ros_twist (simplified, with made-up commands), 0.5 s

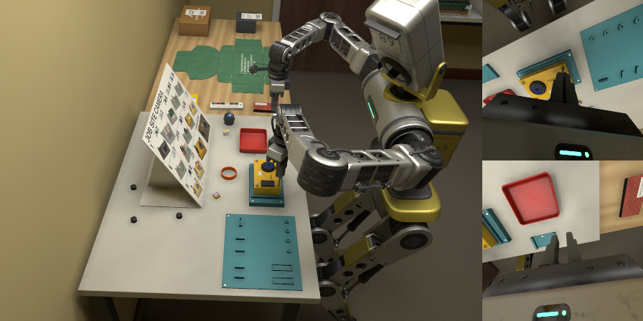R 360 -271 123, 0 0 -100, 0 -100 0, 16. L 351 69 115, 0 0 -100, 57 82 0, 2. Base. Camera 476 947 942, 0 -75 -67, -100 -3 4

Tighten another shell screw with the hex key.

right_twist: {linear: {x: 0.000, y: 0.000, z: 0.000}, angular: {x: 0.00, y: 0.00, z: 0.00}}
right_gripper: {position: 0.016}
left_twist: {linear: {x: -0.001, y: 0.001, z: 0.018}, angular: {x: 0.00, y: 0.01, z: 1.65}}
left_gripper: {position: 0.000}
cmd_vel: {linear: {x: 0.000, y: 0.000}, angular: {z: 0.000}}
